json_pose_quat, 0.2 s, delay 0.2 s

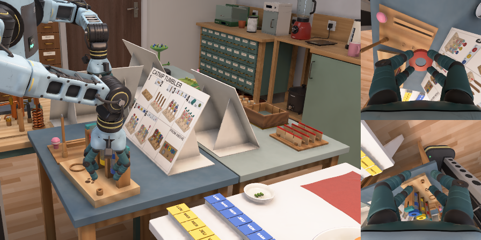R 332 -340 171, -10 19 -98, -100 -1 10, 36, tips 18 -26 131, 19 26 131, -19 26 131, -19 -26 131. L 305 179 212, 0 1 -100, 77 64 1, 25, tips 20 19 130, 19 -22 130, -19 -21 131, -19 21 130. Base. Camera 361 -1252 661, 16 92 -36, 99 -16 4
{"right": {"position": [0.332, -0.340, 0.171], "rotation": [0.032, -0.704, 0.702, 0.101], "gripper": 0.036, "thumb": [0.018, -0.026, 0.131], "index": [0.019, 0.026, 0.131], "middle": [-0.019, 0.026, 0.131], "ring": [-0.019, -0.026, 0.131]}, "left": {"position": [0.305, 0.179, 0.212], "rotation": [0.001, 0.424, 0.906, 0.004], "gripper": 0.025, "thumb": [0.020, 0.019, 0.130], "index": [0.019, -0.022, 0.130], "middle": [-0.019, -0.021, 0.131], "ring": [-0.019, 0.021, 0.130]}, "base": [0.000, 0.000, 0.000]}

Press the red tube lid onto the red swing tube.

{"right": {"rotation": [0.033, -0.704, 0.702, 0.102], "thumb": [0.018, -0.027, 0.131], "ring": [-0.019, -0.025, 0.131]}, "left": {"position": [0.292, 0.061, 0.206], "rotation": [0.000, 0.491, 0.871, -0.002], "gripper": 0.010, "thumb": [0.018, -0.009, 0.115], "index": [0.019, 0.022, 0.102], "middle": [-0.019, 0.023, 0.101], "ring": [-0.019, -0.022, 0.102]}}
